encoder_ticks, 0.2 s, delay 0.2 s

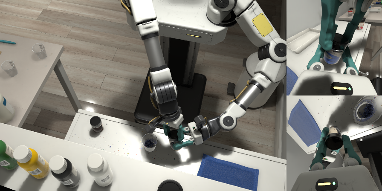R joints -19 54 12 77 -5 29 48, 556 102 122, 26 26 -93, -28 -90 -33, 40. L joints 67 116 74 88 -16 29 52, 566 110 91, 53 -83 -14, -81 -46 -36, 39. Torso joints 692. Camera 951 138 1029, -49 -17 -86, -28 96 -3
1827,2658,2184,2923,1996,2383,2589,40,2810,3367,2892,3053,1870,2377,2637,39,692

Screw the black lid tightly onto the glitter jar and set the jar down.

1826,2657,2183,2924,1995,2379,2590,55,2813,3369,2890,3057,1869,2372,2636,1,692
